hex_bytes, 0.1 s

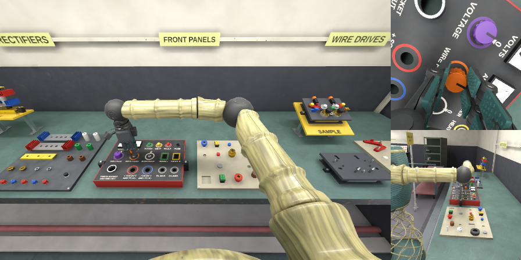R -317 544 537, 0 100 0, -24 0 97, 27. Base. Head -12 38. Camera 1439, 0 61 79, 100 0 0

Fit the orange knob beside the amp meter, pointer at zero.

8038028117FC80181DFFF800800800800800
